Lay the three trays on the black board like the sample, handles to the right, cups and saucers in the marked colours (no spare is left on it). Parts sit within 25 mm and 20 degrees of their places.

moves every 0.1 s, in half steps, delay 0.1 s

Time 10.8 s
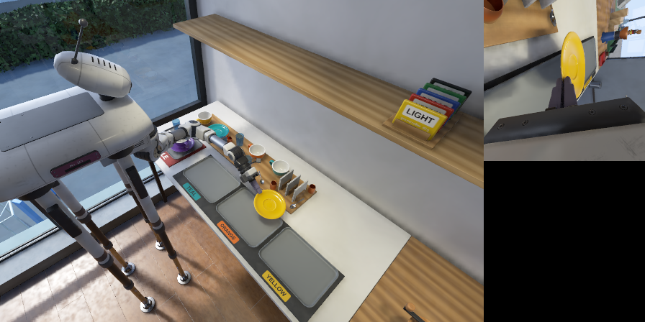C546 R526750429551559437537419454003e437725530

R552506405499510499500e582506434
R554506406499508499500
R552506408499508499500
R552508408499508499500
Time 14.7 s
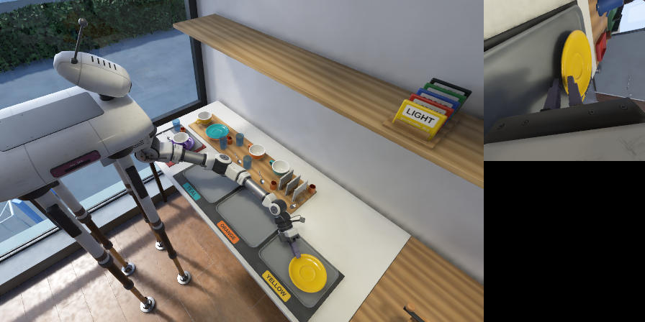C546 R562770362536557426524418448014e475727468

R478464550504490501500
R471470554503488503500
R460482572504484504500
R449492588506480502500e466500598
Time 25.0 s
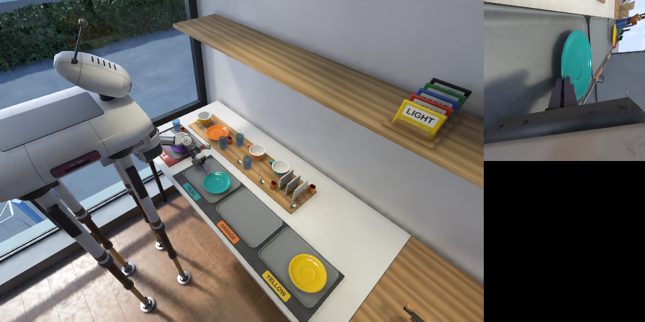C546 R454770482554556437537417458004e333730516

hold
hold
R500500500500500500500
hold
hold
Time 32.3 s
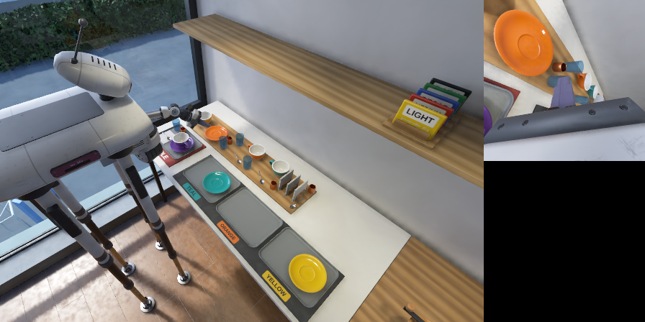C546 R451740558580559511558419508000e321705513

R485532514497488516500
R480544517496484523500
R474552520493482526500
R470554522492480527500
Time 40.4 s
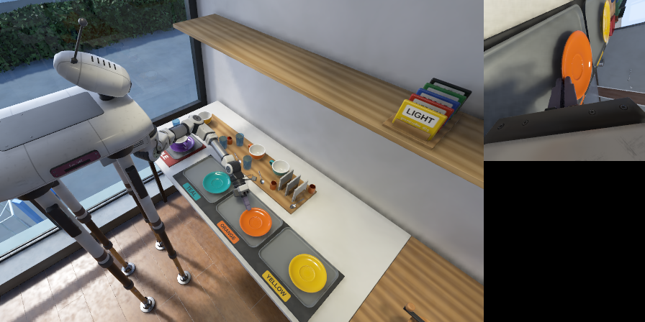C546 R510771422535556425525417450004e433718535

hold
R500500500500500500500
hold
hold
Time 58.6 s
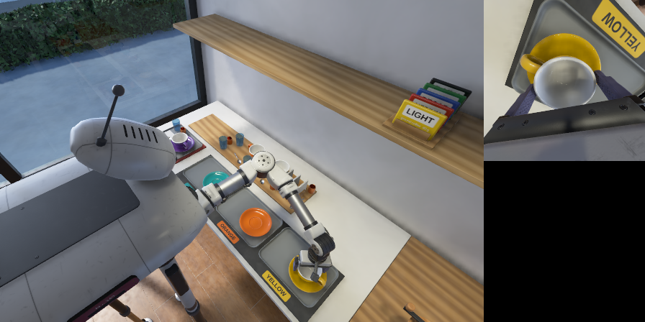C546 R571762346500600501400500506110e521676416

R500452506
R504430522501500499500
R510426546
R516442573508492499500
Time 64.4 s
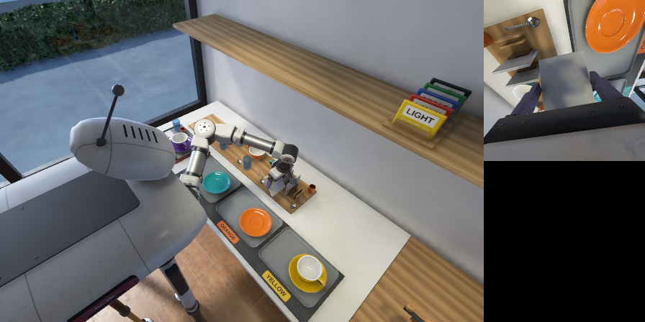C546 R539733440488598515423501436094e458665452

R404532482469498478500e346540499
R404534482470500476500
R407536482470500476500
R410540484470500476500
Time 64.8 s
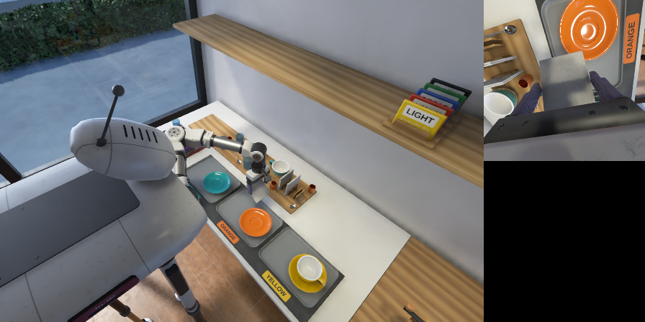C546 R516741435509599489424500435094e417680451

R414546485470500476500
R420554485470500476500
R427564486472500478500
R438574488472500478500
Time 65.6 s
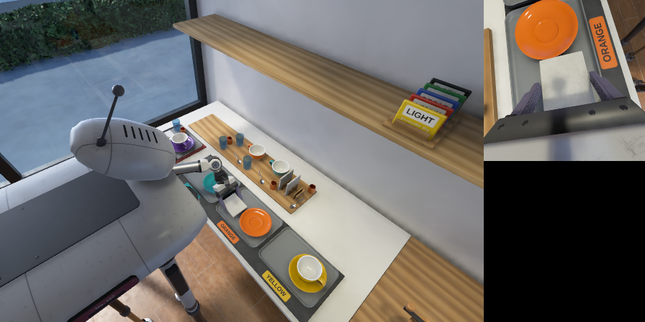C546 R490766429539580453424499435094e382713426

R499526499
R500510500
hold
hold
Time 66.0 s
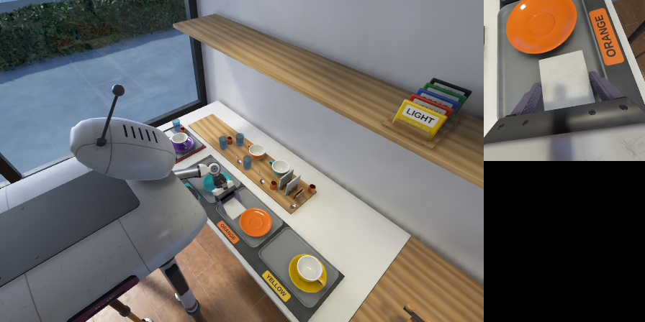C546 R489773429541577450424499436094e382719423

hold
R500502500500500500500
hold
hold
R500500500
hold
hold
hold
R500500500500500500516
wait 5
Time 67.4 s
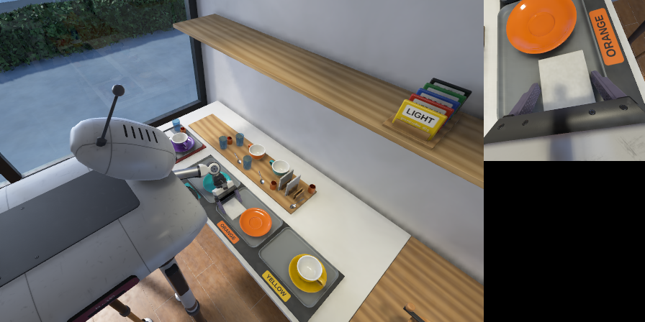C546 R489773429541577450424499436110e382719423

R503492503501500501500
R509474508503500503500
R521460519506500505500
R542460537510500509500
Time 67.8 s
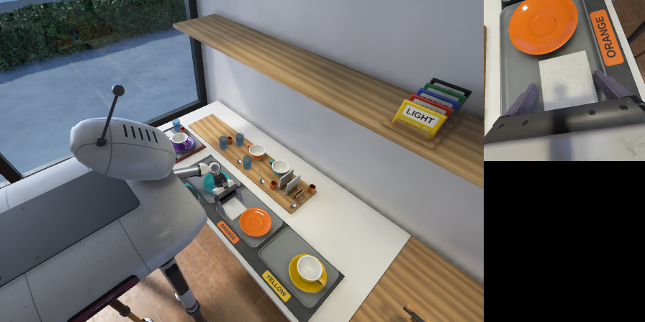C546 R491769430540578452424499435110e384715427

R561464554513498512500
R572470561515498513500e580462573
R575474563518498513500
R576478565518498513500
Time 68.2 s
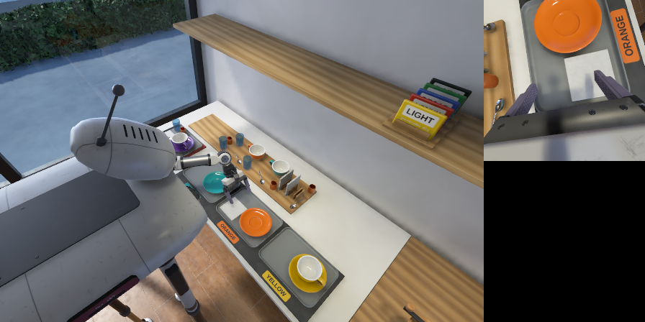C546 R504762442532586460424498435110e400706443

R576478565518498513500
R575480566516498515500
R573480565516498515500
R573480565518498513500e597466532
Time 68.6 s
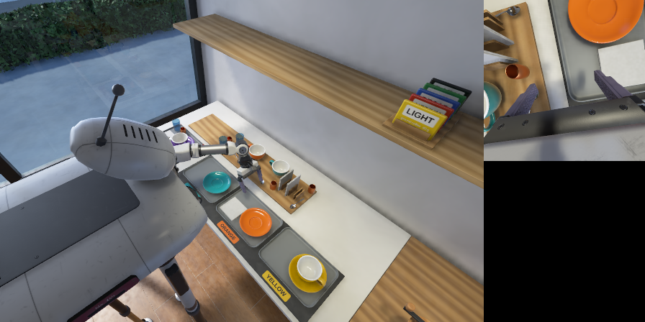C546 R518758455524593471425499434110e416698451

R575482566518498513500
R575482566518498513500
R575484566516498515500
R575484566516498515500
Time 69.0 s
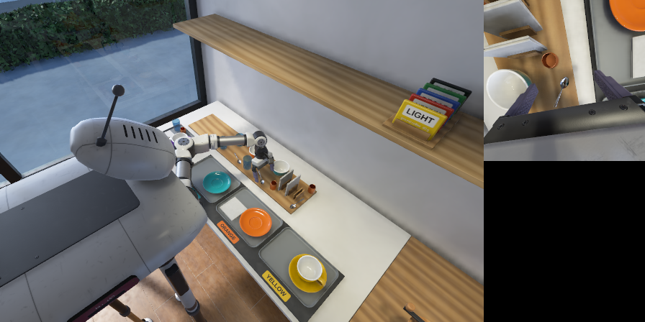C546 R534753469514597483426499433110e438691457

R572488566518498513500
R571492565516498512500
R563498559513500512500
R549510544512500511500
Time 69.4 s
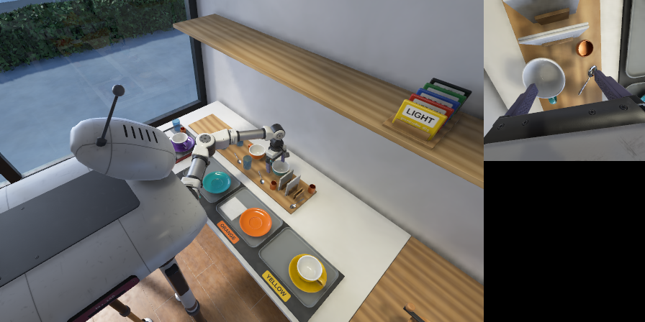C546 R550750483504600495427500432110e462686456

R530516529509498508500
R512512516
hold
hold
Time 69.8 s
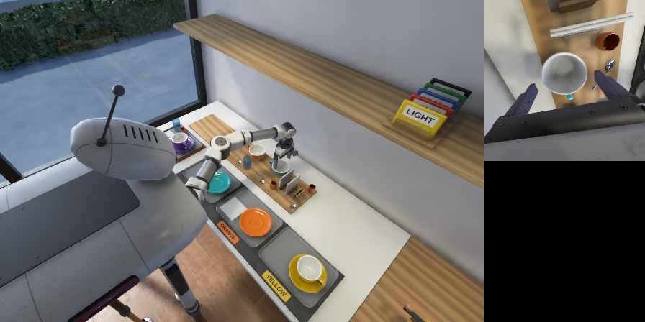C546 R558752490498600500427499431110e477687452

hold
hold
hold
R499530499
R499558499
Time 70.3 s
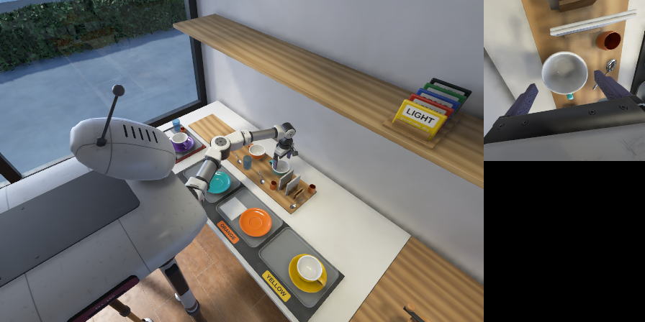C546 R558752490499600501427499431110e476687452

R500562500501500499500
R501546499
R500524500
R500508500
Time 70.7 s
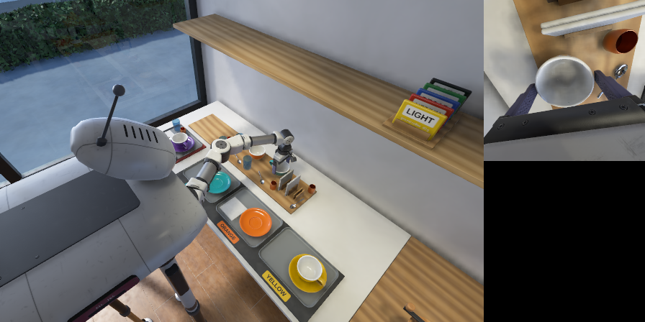C546 R558764490499600501427500431110e476693453

hold
hold
R500500500500500500484
hold
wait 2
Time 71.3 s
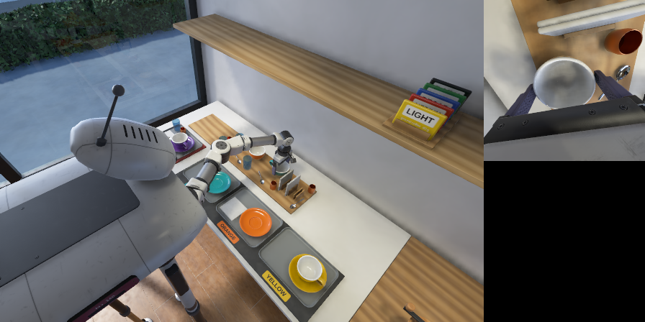C546 R558764490499600501427500431102e476693453

hold
hold
R496488499500508500500
R489470498500522500490
R476458494500536500500
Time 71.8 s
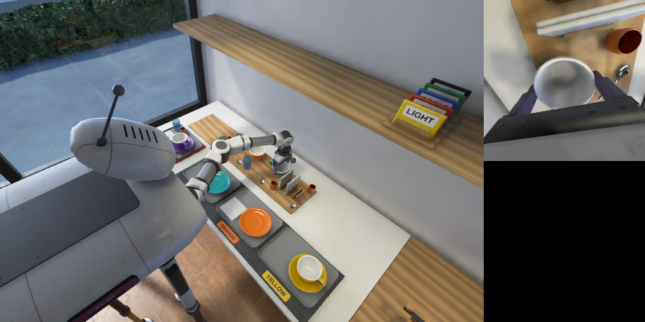C546 R557763490499600501424500435101e474692453

R457458491500550500500
R445466489500558500500
R438474488500560500500
R437480487500560500500
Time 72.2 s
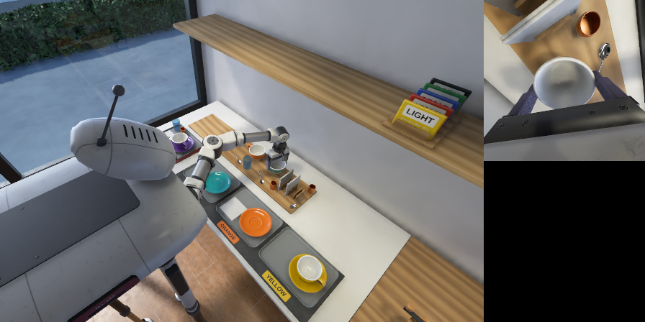C546 R548755488499600501405500468101e461687456

R437482487500558500500
R437486487499558501500
R437488487499560501500
R435488486500560500500
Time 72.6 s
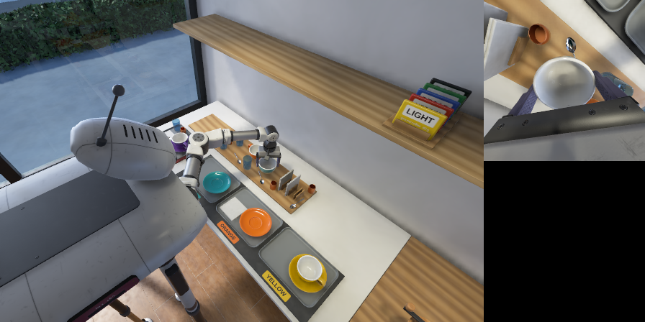C546 R534752485499600501401499512101e446684457

R435490486500558500500
R435492486500558500500
R437492487499560501500
R437492487499560501500
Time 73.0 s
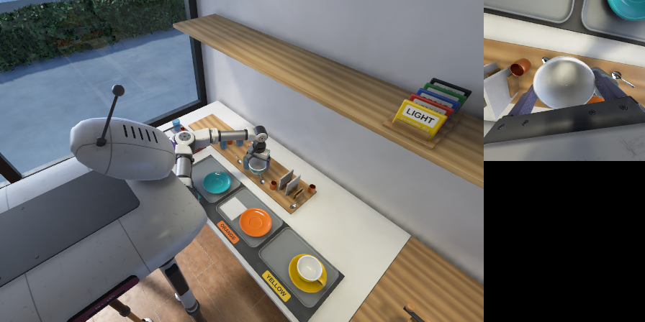C546 R520751482499600501416499554101e432683455

R437492487500560500500
R435492486500560500500
R435494486500560500500
R435494486499560501500
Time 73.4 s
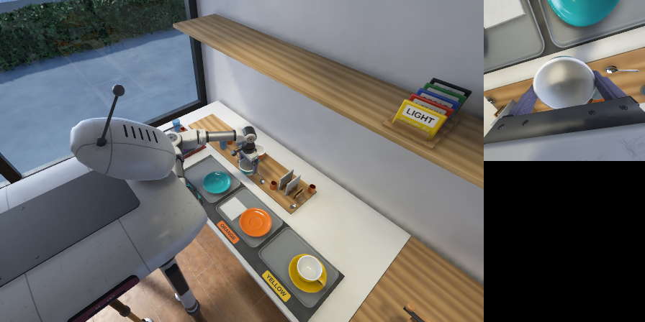C546 R506749478499600501448499585101e418682452

R437494487499558501500
R437494487500558500500e437508474
R435498486500560500500
R435500486499560501500
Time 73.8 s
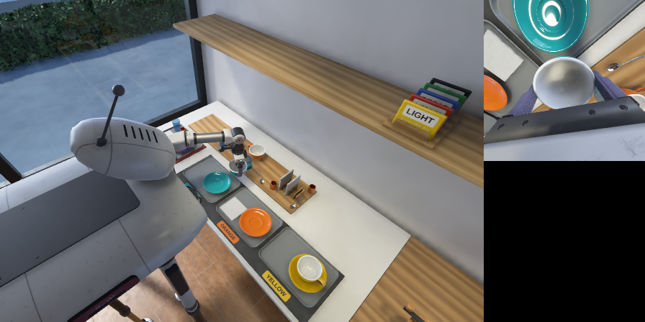C546 R492748475499600501490499599101e405683446

R437500487499560501500
R437504487499560499500
R435510486499560499500
R437516487500558500500
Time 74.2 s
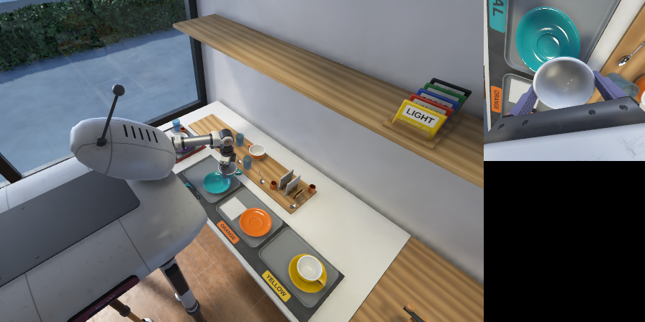C546 R478749472499600500535500594101e393685438

R443526489500558500500
R457536491500554500500
R473542495499546501500
R489542498499530501500
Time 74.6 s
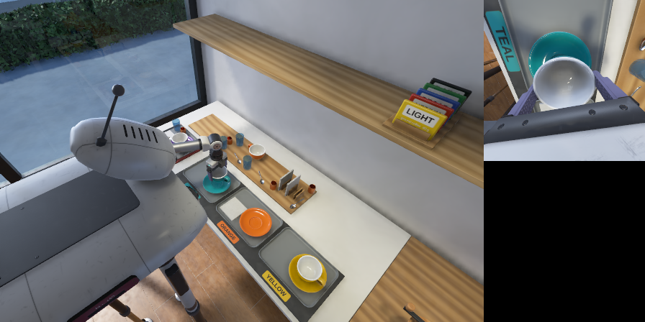C546 R467756470499600500570501572101e385689432

R496536499500512500500
R500522500
R500508500
hold
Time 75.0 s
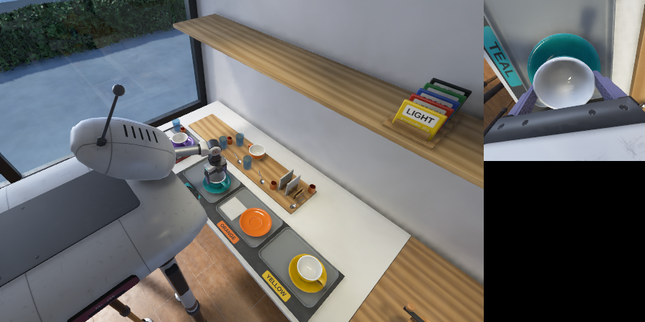C546 R466762469499600500576501565101e385691432

hold
R500500500500500500510
hold
hold
hold
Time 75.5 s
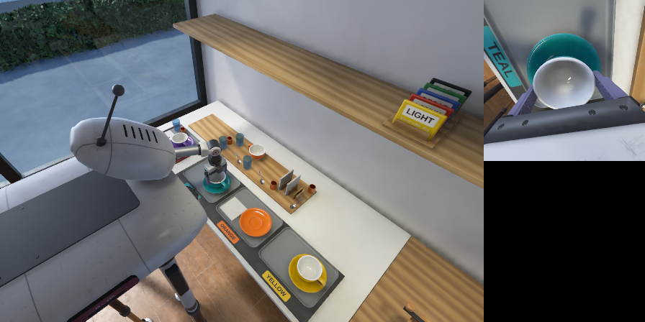C546 R466762469499600500576501565109e385691432

hold
hold
R500488500
R501468501
R503454503
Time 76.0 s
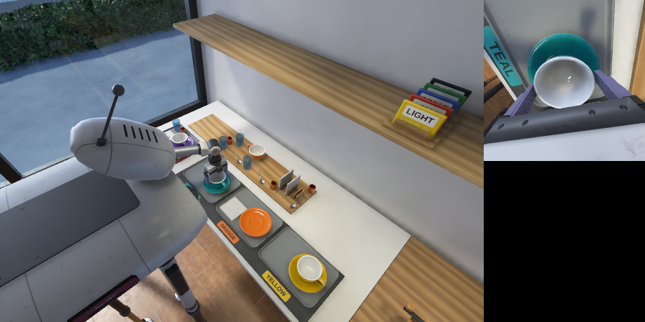C546 R466759470499600500576501565110e385690432

R506452505
R506464505
R504482504
hold
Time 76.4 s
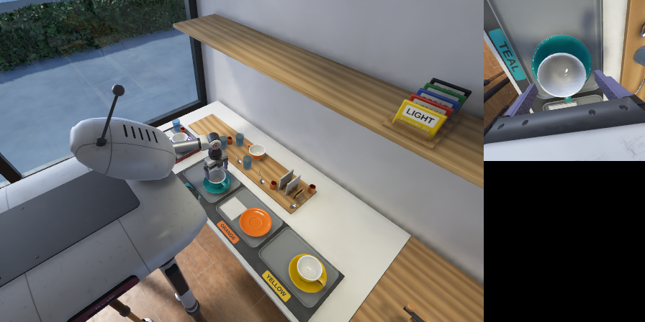C546 R468752471499600500576501565110e386686433

hold
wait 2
R522500514500500500460
R546498533500500500460
R564496546500500500460
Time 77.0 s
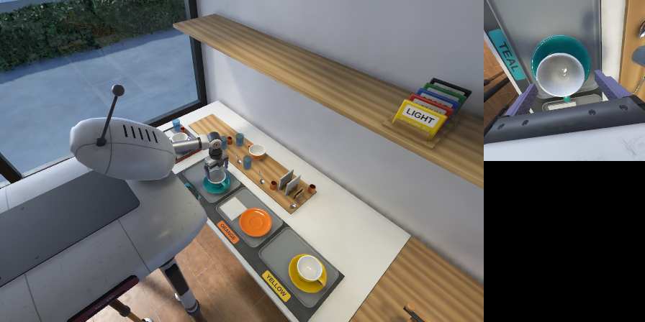C546 R469752472499600500576501565110e388686434

R573494554
R576494556500500500465
R579494556
R579494556
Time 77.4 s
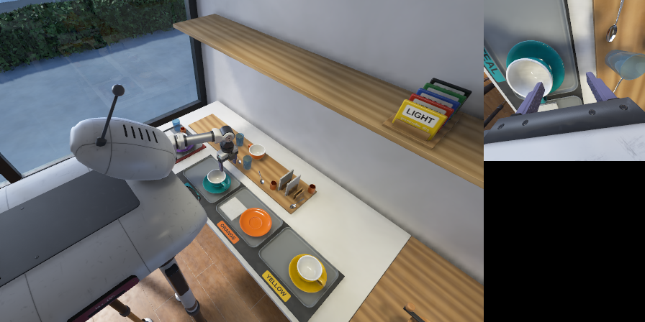C546 R486750485498600499576502565069e407686448

R576494556503500500500e580508533
R573494554
R570496551
R556496542
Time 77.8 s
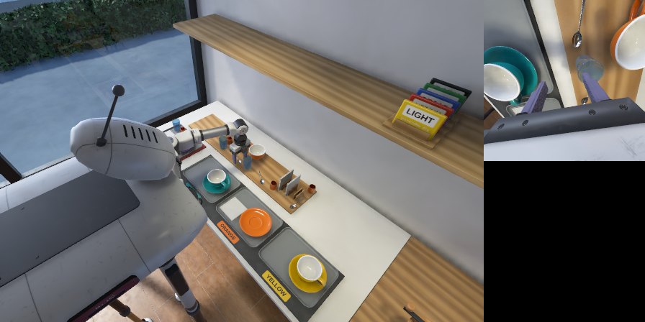C546 R502749497498600500576502565068e426687454

R542498531
R522498517
hold
hold
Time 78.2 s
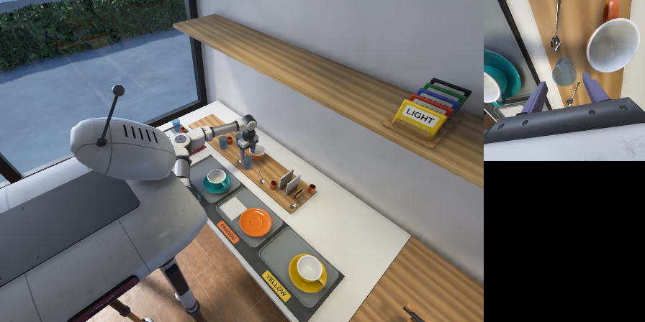C546 R510749502498600500576501565068e433687456

hold
hold
R499530501
R497558500
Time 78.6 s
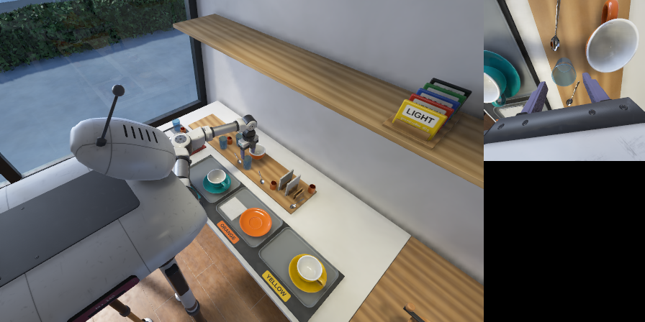C546 R510749502498600501576501565068e433688456

R497562500
R500546500
R500526500
R500508500
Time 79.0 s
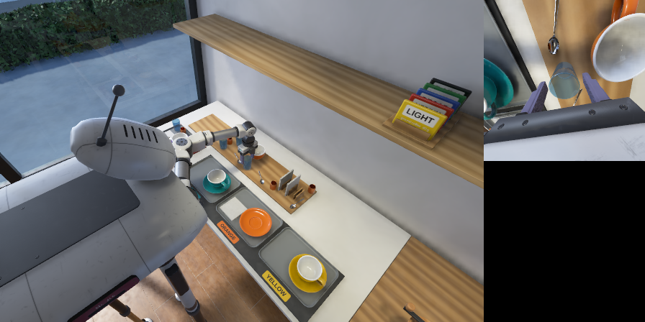C546 R509761502498600501576501565068e433693456

hold
hold
R500498500500500500479
hold
R500500500
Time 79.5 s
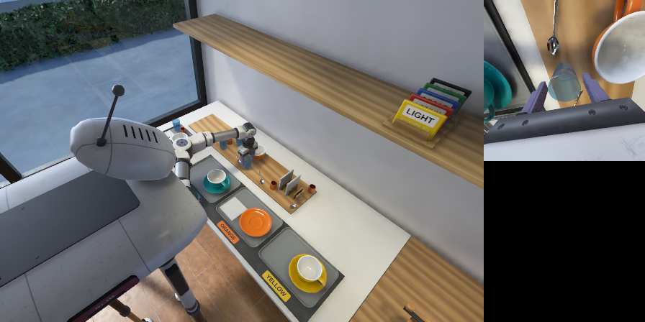C546 R509761502498600501576501565064e432693456

hold
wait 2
R500498497500500500492
R499480486
R497460470
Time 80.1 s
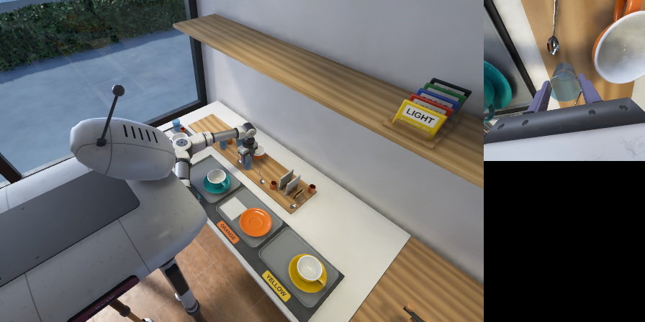C546 R509761501498600501576501565053e432692456

R492460440
R489472413
R488482399
R488486396
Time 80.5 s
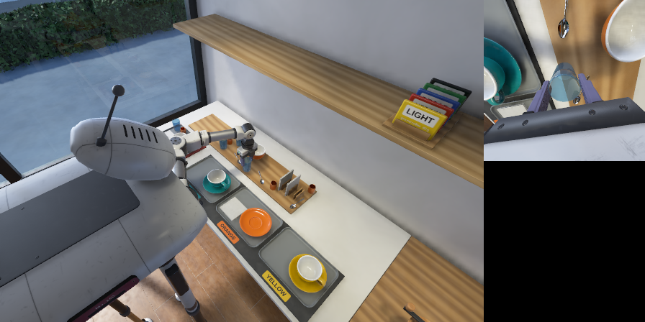C546 R508753487498600501576500565053e423688454

R488490396
R488492396e467498489
R488498396
R490508400
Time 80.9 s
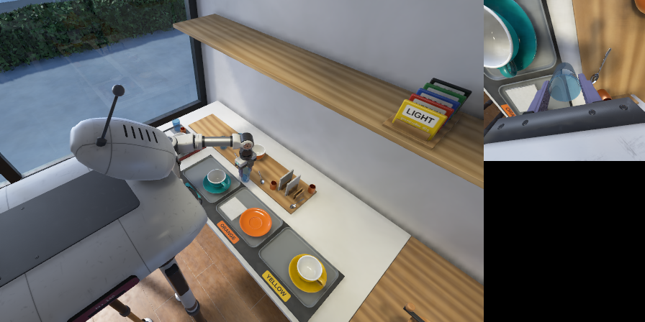C546 R505751465499600501576500565053e416686451

R491528423
R494544447
R497542473
R501530490
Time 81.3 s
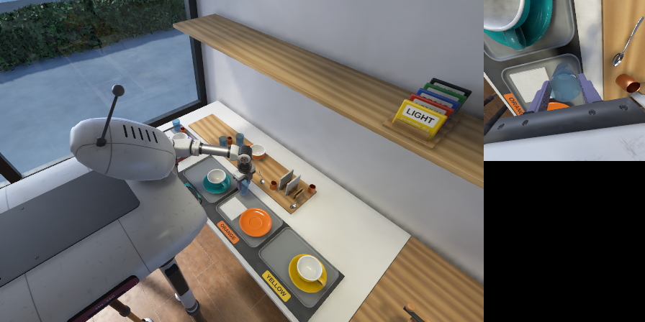C546 R504757451499600501576501565053e414688451

R501516499
hold
hold
hold
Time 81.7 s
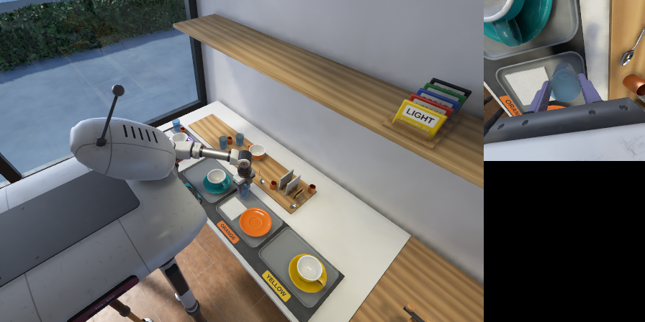C546 R504761449499600500576501565053e414690451

hold
R499502501500500500540
R499502501500500500540
R500502500500500500540
R500502500500500500540
R500502500500500500540
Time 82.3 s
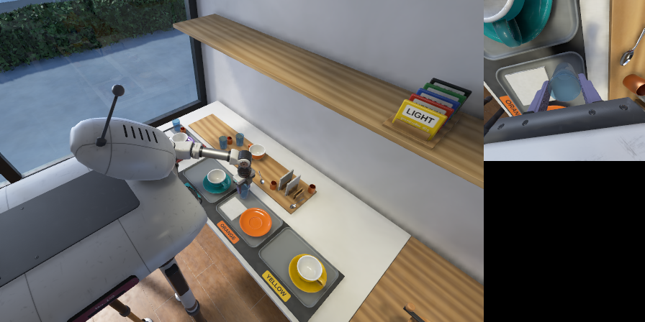C546 R504761449499600500576501565064e414690451

R500500500500500500540
R500498500500500500531
hold
hold
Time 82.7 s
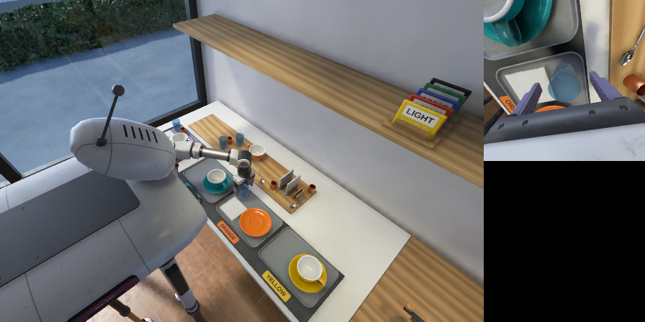C546 R504761449499600500576501565093e414690451

hold
hold
hold
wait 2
R504486501503500503500
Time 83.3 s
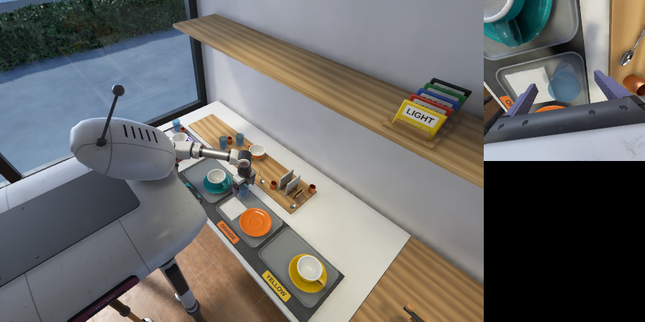C546 R504761449499600500576501565110e414690451

R513460501507500507500
R533446499513500512500
R559446499518500516500
R581456499521500519500
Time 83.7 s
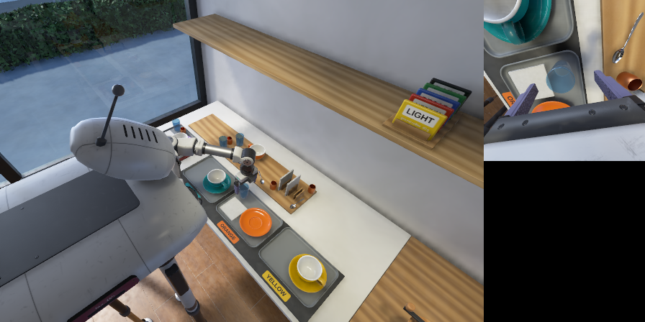C546 R509752450493599508576501565110e427681454

R592464499522500520500
R593472497524500518500e643472501
R596480497522500517500
R596484497522502517500
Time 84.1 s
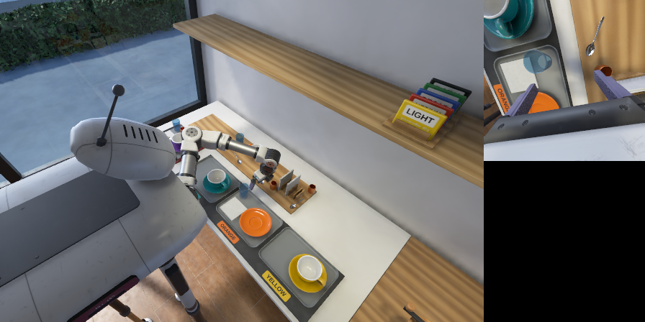C546 R528745449479595524576501565110e457675455

R596486497524502518500
R596490497524500518500e639476449
R598492498522500517500e632478438
R598496498522500517500e628500431
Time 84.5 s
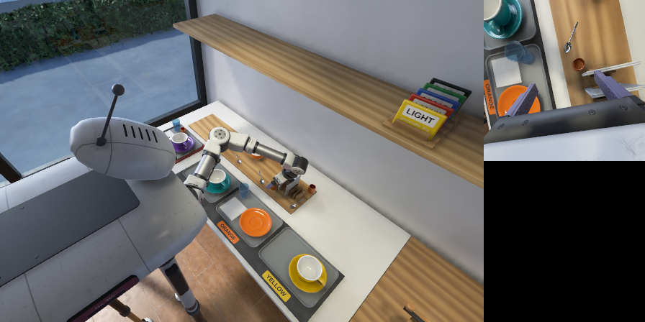C546 R550742449466585540576500565110e487671445

R596502497524500518500e625508419
R593512497522502517500e619524413
R588522497521502516500e609548413
R567538500518500516500
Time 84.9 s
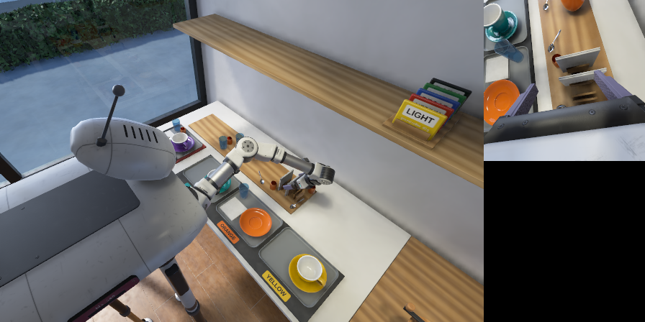C546 R570742449455572553576499565110e513676427

R540546500515500513500
R517538502510502509500
hold
hold
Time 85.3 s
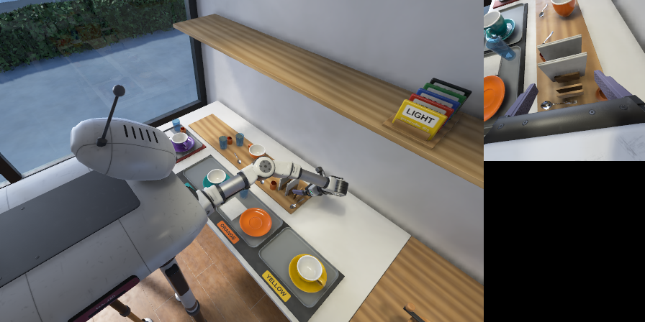C546 R578750449449563559576500565110e522685418

hold
hold
hold
hold
R490518515
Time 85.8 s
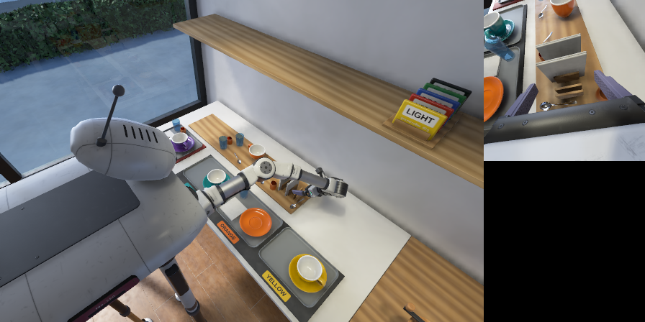C546 R578750449450563560576499565110e521685418

R478536528
R472540534
R473534530
R479528524
